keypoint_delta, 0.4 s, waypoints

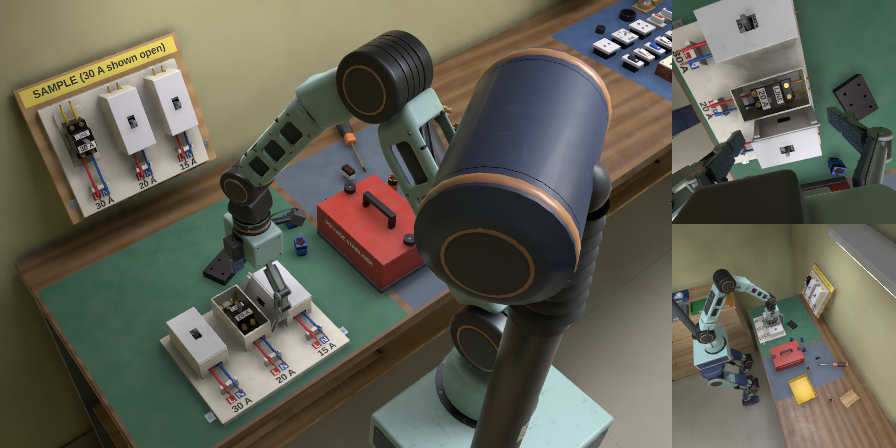R -135 1050 856, 0 100 0, -62 0 79, 133. Base. Camera 1920, 0 71 70, 100 -1 0

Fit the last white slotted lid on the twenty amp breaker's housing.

R500516500500500500500499500 B500500500
